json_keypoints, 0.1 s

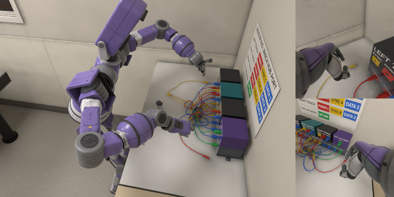R 447 -179 193, 2 34 -94, 100 6 5, 12, tips 17 28 107, 17 66 108, 7 43 74, -10 40 66. L 549 409 109, 31 0 -95, 1 -100 0, 10, tips 18 -29 106, 18 -65 108, 6 -43 74, -10 -40 66. Base. Camera 446 -852 1041, -17 70 -69, 98 20 -3
{"right": {"points": [444.1, -220.5, 305.8, 431.1, -180.2, 192.4, 462.6, -178.2, 193.9], "thumb": [17.0, 28.1, 106.6], "index": [17.3, 66.2, 108.2], "middle": [6.6, 43.1, 73.7], "ring": [-10.0, 39.9, 66.0]}, "left": {"points": [511.2, 409.0, 222.6, 548.7, 393.9, 108.7, 548.3, 424.2, 108.5], "thumb": [17.6, -28.8, 106.3], "index": [17.7, -64.9, 107.7], "middle": [6.3, -43.3, 74.2], "ring": [-9.9, -39.9, 66.4]}, "base": [0.0, 0.0, 0.000]}

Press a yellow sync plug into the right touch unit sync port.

{"right": {"points": [444.3, -220.6, 305.6, 431.0, -180.4, 192.2, 463.0, -178.4, 193.7], "thumb": [17.0, 28.0, 106.6], "index": [16.9, 66.3, 108.2], "middle": [6.6, 43.3, 73.6], "ring": [-10.1, 39.9, 66.1]}, "left": {"points": [508.4, 436.8, 185.9, 547.0, 421.6, 72.3, 547.0, 451.7, 72.3], "thumb": [17.5, -28.7, 106.3], "index": [17.7, -64.7, 107.6], "middle": [6.2, -43.5, 73.9], "ring": [-9.9, -39.9, 65.6]}}
